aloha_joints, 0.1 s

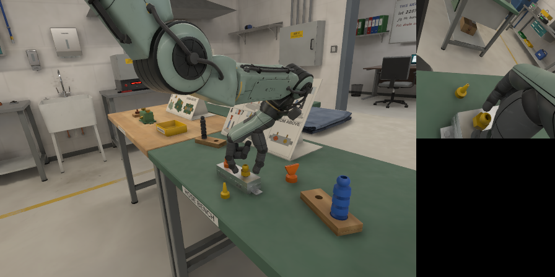R joints 3 27 58 28 -109 -128, 538 59 901, 0 0 -100, -63 78 0, 22, tips 19 28 149, 20 85 150, 8 53 89, -13 48 80. Torso joints 833. Camera 92 -330 1200, 60 73 -33, 75 -65 -8
[0.045, 0.463, 1.010, 0.496, -1.897, -2.234, 0.19, 0.019, 0.028, 0.149, 0.020, 0.085, 0.150, 0.008, 0.053, 0.089, -0.013, 0.048, 0.080, 0.833]

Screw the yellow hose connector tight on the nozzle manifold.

[0.043, 0.471, 0.996, 0.489, -1.898, -2.252, 0.14, 0.019, 0.032, 0.149, 0.020, 0.080, 0.150, 0.008, 0.052, 0.090, -0.014, 0.049, 0.080, 0.833]
